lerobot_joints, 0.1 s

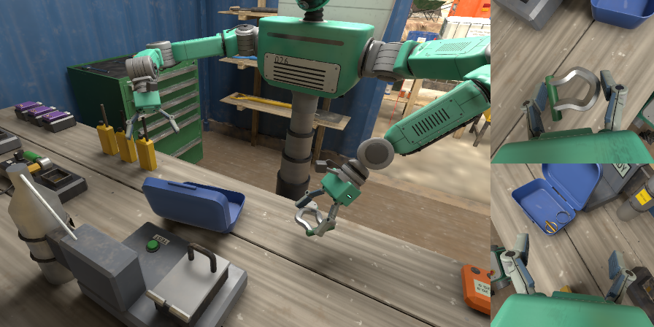R joints 76 49 105 96 91 51 -14, 626 -200 184, 40 59 -70, 83 -56 0, 116. L joints 116 49 34 111 58 15 47, 562 277 82, 51 -40 -76, -62 -79 0, 85. Torso joints 366. Base. Camera 1076 425 561, -70 -47 -54, -57 82 3
{"right_j1.pos": 76.4, "right_j2.pos": 49.0, "right_j3.pos": 104.7, "right_j4.pos": 95.7, "right_j5.pos": 91.2, "right_j6.pos": 50.7, "right_j7.pos": -13.9, "right_grip.pos": 100, "left_j1.pos": 116.3, "left_j2.pos": 49.0, "left_j3.pos": 34.3, "left_j4.pos": 110.9, "left_j5.pos": 58.0, "left_j6.pos": 14.8, "left_j7.pos": 46.5, "left_grip.pos": 73, "t1.pos": 365.8, "forward.pos": 0.0, "left.pos": 0.0, "turn_left.pos": 0.0}

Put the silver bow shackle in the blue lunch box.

{"right_j1.pos": 76.3, "right_j2.pos": 49.1, "right_j3.pos": 104.7, "right_j4.pos": 95.7, "right_j5.pos": 91.2, "right_j6.pos": 50.6, "right_j7.pos": -14.1, "right_grip.pos": 100, "left_j1.pos": 105.6, "left_j2.pos": 47.5, "left_j3.pos": 50.2, "left_j4.pos": 112.5, "left_j5.pos": 45.9, "left_j6.pos": 31.4, "left_j7.pos": 64.6, "left_grip.pos": 65, "t1.pos": 367.4, "forward.pos": 0.0, "left.pos": 0.1, "turn_left.pos": 0.0}
